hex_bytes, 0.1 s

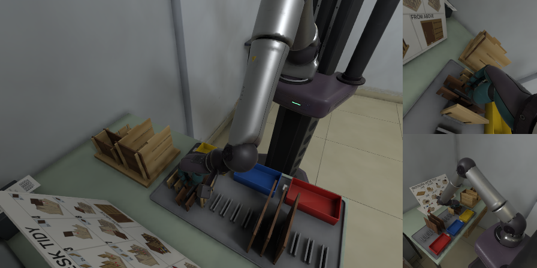R -59 512 359, -12 99 8, -84 -15 52, 0, tips 17 46 121, 20 61 126, 3 61 125, -10 40 66, -22 39 60. Base. Camera 558, -3 66 75, 100 5 0

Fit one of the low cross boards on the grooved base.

7FA81871F800800800FFF800800800800800800800800800800800800800800800800800800
